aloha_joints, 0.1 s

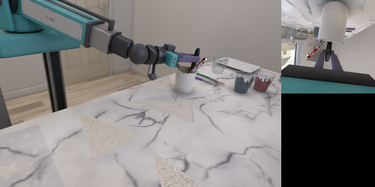R joints -25 76 65 92 -49 -102, 639 493 147, 27 95 -14, -96 27 0, 23. Torso joints 701. Camera 1081 -229 394, -64 61 -47, 66 75 7
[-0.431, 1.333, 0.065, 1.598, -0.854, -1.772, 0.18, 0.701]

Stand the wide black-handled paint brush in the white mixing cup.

[-0.431, 1.333, 0.065, 1.599, -0.854, -1.772, 0.30, 0.701]
